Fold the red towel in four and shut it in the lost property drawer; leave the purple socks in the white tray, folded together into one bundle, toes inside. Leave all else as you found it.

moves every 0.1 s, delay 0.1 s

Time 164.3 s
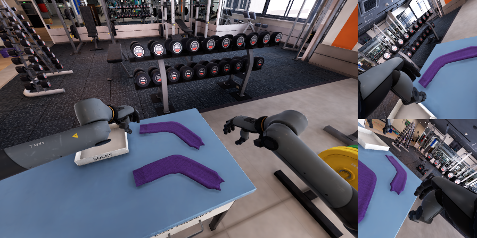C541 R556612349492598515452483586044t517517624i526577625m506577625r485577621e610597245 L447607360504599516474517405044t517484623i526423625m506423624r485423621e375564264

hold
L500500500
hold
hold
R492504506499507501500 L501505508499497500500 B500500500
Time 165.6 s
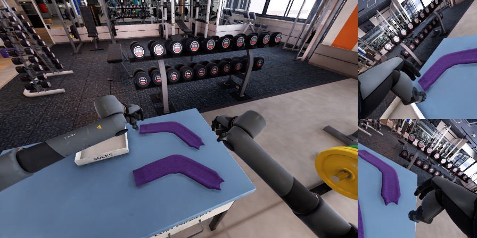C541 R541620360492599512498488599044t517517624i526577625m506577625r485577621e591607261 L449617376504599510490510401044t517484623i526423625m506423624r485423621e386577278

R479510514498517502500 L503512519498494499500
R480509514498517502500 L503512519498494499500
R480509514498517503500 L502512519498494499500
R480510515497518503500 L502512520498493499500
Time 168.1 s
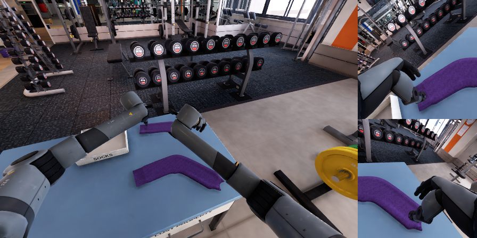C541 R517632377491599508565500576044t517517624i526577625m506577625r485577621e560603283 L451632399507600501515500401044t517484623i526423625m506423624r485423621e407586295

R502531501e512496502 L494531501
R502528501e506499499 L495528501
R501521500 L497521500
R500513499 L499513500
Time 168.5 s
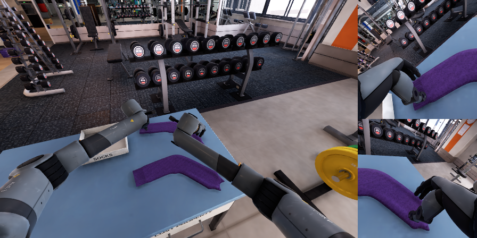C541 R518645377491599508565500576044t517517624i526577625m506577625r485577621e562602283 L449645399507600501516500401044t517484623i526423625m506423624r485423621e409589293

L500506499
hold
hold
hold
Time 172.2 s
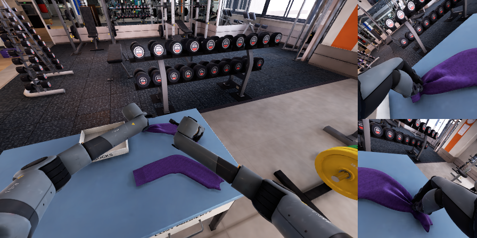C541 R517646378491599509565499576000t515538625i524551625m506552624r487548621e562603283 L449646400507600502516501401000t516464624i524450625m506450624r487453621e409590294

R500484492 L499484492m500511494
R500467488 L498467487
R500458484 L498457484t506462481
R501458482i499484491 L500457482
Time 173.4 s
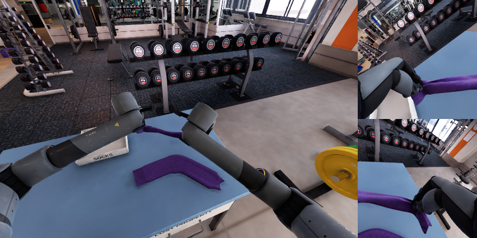C541 R524616357489599506553500585000t515541624i523546623m506554625r487548621e579605274 L455617368507600502531500405000t516464624i524451625m506450624r487453621e393585282

R514499480499491500500 L514499457499490500500
R513498482499492500500 L512499463500492501500
R507499490 L507500479
R502501498500499500500 L503500494499498500500
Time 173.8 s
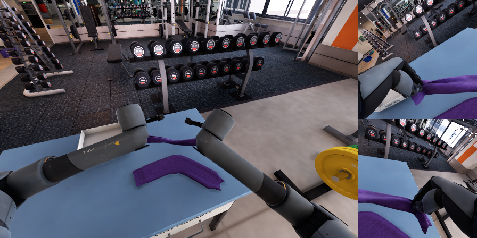C541 R530616349488599504541501591000t515541624i523546623m506554625r487548621e586607268 L460616352506600503543500409000t515464624i524451625m506450624r487453621e392587280

hold
hold
hold
R500499499
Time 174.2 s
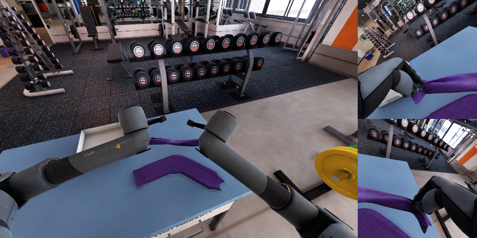C541 R530616348488599504541501591000t515541624i523546623m506554625r487548621e586607267 L460616351507600502544499410000t515464624i524451625m506450624r487453621e393587280

hold
hold
hold
hold
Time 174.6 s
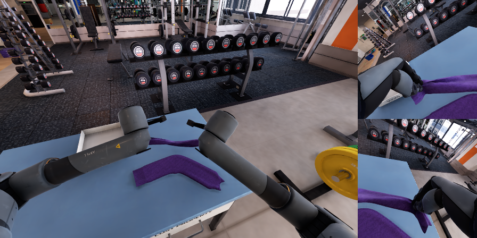C541 R530616348488599504541501591000t515541624i523546623m506554625r487548621e586607268 L460616352507600502544499410000t515464624i524451625m506450624r487453621e393587280

hold
hold
R500514492 L500514491
R499527483e508509481 L499528483
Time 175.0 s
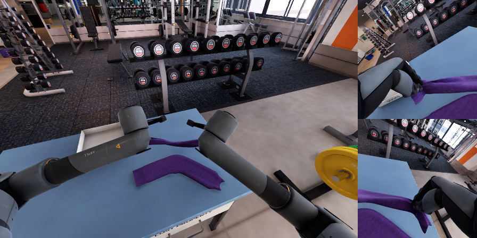C541 R530617348488599505541501591000t515541624i523546623m506554625r487548621e586608266 L460617351507600503544500410000t515464624i524451625m506450624r487453621e392588279

R499531478e509509477 L499531478
R498528477e508508477 L499528477
R498525478 L499525478
R498523478 L499523479
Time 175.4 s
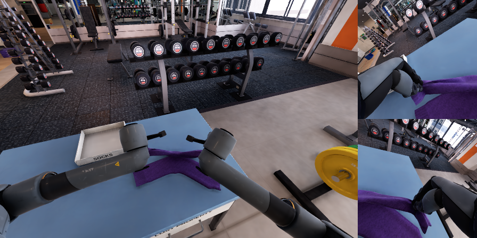C541 R529630339489599505541500591000t515541624i523546623m506554625r487548621e590611256 L460630342507600502543499410000t515464624i524451625m506450624r487453621e389591271

R499521478 L498522479
R499520478 L499521478
R499520478 L499520478e494501486
R499519480 L499520479
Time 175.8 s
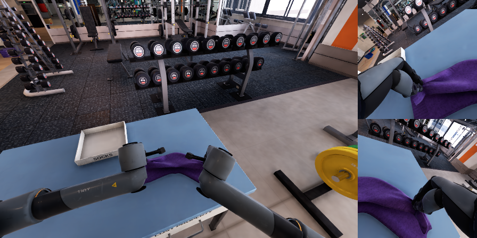C541 R529639329489599505541500591000t515541624i523546623m506554625r487548621e592613247 L459639332507600502543499410000t515464624i524451625m506450624r487453621e387593264

R499512488 L499512487
hold
R500501500 L500501500
hold
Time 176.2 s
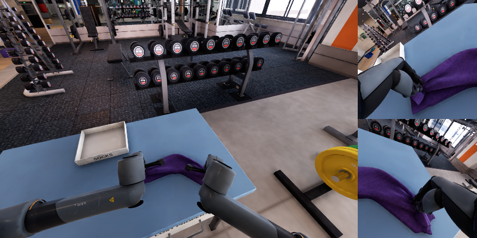C541 R528643325489599505541500591000t515541624i523546623m506554625r487548621e593614244 L459643328507600502543499410000t515463624i524451625m506450625r487453621e386593262

hold
hold
hold
R500496500t507534483i499486493m500489495r500501500 L500496500t506465483i498520490m500509495r500498500
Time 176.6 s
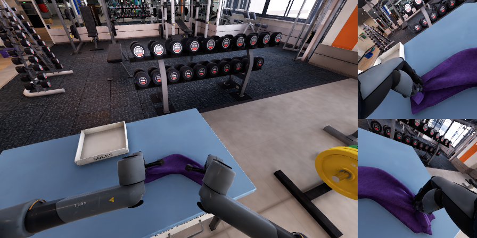C541 R528643325489599505541501591000t515541624i523546623m506554625r487548621e593614244 L459643328507600502543499410000t515463624i524451625m506450625r487453621e386593262

R500491500t504515493i500502500m500500498r499509501 L500492500t503483493i500500499m500496499r499492500
R500489500t502491499i502520502m500512499r498519501 L500490500t502510499i502481501m500479501r498475502
R500489500t502477500i503529501m500523500r497530501 L500489500t501524500i503469501m500475501r497469500
R500485500t502470501i502524500m500521500r498521500 L500485500t500530501i502475499m500480499r498476499
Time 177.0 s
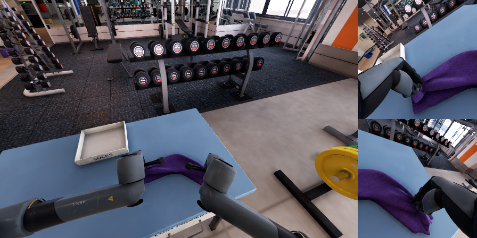C541 R528640325489599504541501591003t516539622i524557625m506561624r486561622e592614245 L459640328507600502543499410009t517464622i525440625m506438625r486436623e386593262

R501480500t500482500m500512500r499510499e501497508 L501481500500501500500t500518500i501485498m500486499
R507478501t500494500i500505500e505495508 L506481500501504501500t500506500i500495499
R513479503500499499500i500502500r500500499e508494504 L512484500501509501500
R514485503501498499500e509494500 L514490501500513500500
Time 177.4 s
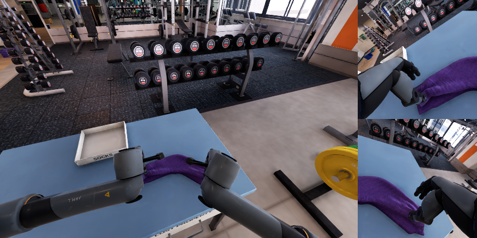C541 R530631325489599505541500591044t517516623i526577625m506577624r485577621e594612247 L461632328506600503539500408052t517488623i527419624m506419624r484419621e386591265

R513492503501498499500 L512495501500516500500
R513495503501498499500 L511499500501518500500e493486501
R515495503501498499500 L511499500501519500500e493485501
R516495503501497498500 L513500500500518500500
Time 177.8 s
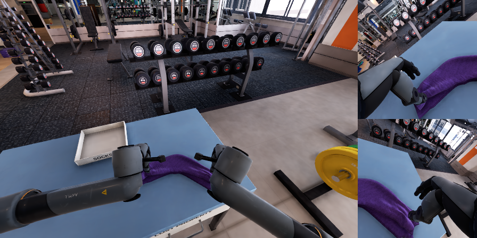C541 R536627327490599506538499593044t517516624i526577625m506577624r485577621e598609245 L466630328506600502516501401052t517488624i527419625m506419624r484419621e383586266

R517496503 L514500501500518500500
R517496504501498499500 L514500501501518500500
R516496504502498499500 L515500500501518500500
R516496504501498499500 L515500500501518500500
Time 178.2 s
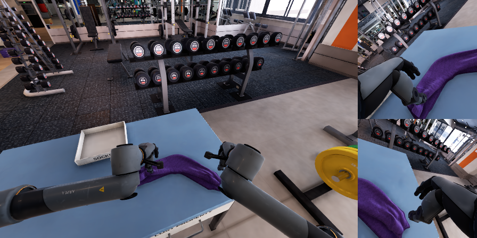C541 R544625328492599507534497594044t517516624i526577625m506577624r485577621e603606242 L472630328506600500488501401052t517488624i527419625m506419624r484419621e383583267

R517496504501498498500 L515500501501518500500
R517496504501497498500 L514500501501518500500
R517496503501497499500 L514500500500518500500
R516496503501498499500 L515500500500518501500
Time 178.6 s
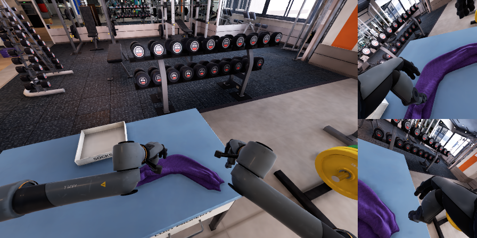C541 R551624330494599508531495595044t517516624i526577625m506577624r485577621e607603239 L478631328506600500461502408052t517488624i527419625m506419624r484419621e383581270

R516495503502498499500 L515500500501518501500
R517496504501498499500e510489492 L515500500501518500500
R517496504501498499500e510489493 L515500500500518500500
R516496504501498499500 L515500500500517500500
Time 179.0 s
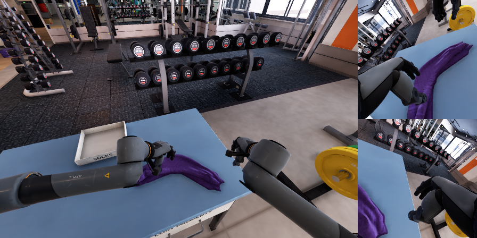C541 R558622332495599509528492596044t517516624i526577625m506577624r485577621e611599235 L485631329505600499438502422052t517488624i527419625m506419624r484419621e385579275

R516496503501498498500 L515500500501517500500
R517495504501498498500 L515500500501518500500e506491515
R517496504501497499500 L515500500500519500500
R517496503501498499500 L515500500500518500500
